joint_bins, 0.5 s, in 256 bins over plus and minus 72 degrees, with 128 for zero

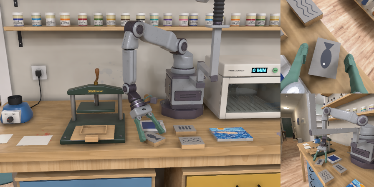R joints -40 68 112 -90 -40 1, 191 341 31, -41 50 -77, 78 63 0, 92. Camera 302 1317 491, -6 -96 -28, -100 6 0

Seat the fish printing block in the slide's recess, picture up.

128 128 128 128 128 127 132
